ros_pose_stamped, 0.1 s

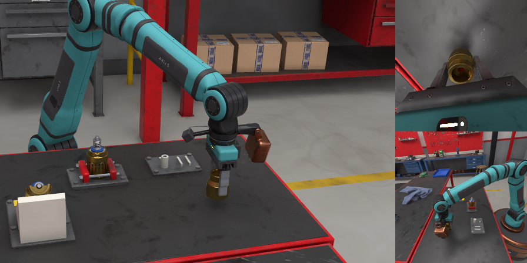R 831 109 61, 0 0 -100, -94 33 0, 57. Camera 1955 -809 865, -73 54 -42, 57 82 6
pose: {position: {x: 0.8310, y: 0.1087, z: 0.0607}, orientation: {x: 0.579, y: -0.816, z: 0.000, w: 0.000}}
gripper: {position: 0.0574}

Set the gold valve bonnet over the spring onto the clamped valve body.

pose: {position: {x: 0.7815, y: 0.0716, z: 0.0905}, orientation: {x: 0.664, y: -0.747, z: 0.000, w: 0.001}}
gripper: {position: 0.0475}
